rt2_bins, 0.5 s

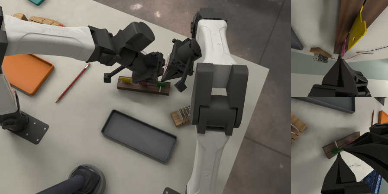R 373 -59 52, -28 53 -80, -15 80 58, 0. L 353 -35 48, 22 -64 -74, 95 31 1, 0. Camera 22 -205 815, 33 21 -92, 45 -89 -4

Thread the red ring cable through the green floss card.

0 127 128 128 129 127 131 255 128 128 128 128 128 128 255
